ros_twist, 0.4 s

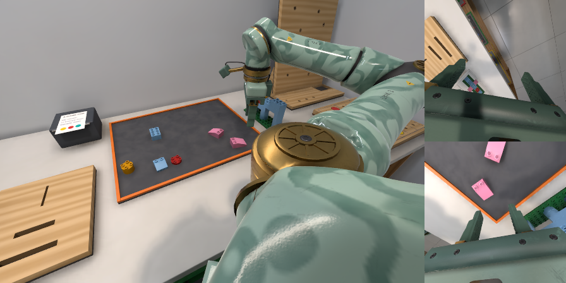R 234 -567 98, -1 -2 -100, 22 -98 1, 51. L 511 110 236, 1 0 -100, 0 100 0, 110. Base. Head -73 39. Camera 207 -82 389, 23 -74 -64, -96 -29 0

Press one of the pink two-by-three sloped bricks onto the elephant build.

right_twist: {linear: {x: 0.039, y: 0.058, z: -0.110}, angular: {x: -0.01, y: 0.01, z: 0.72}}
right_gripper: {position: 0.051}
left_twist: {linear: {x: 0.000, y: 0.000, z: 0.000}, angular: {x: 0.00, y: 0.00, z: 0.00}}
left_gripper: {position: 0.110}
cmd_vel: {linear: {x: 0.000, y: 0.000}, angular: {z: 0.000}}
head: {pan: 0.00, tilt: 0.00}
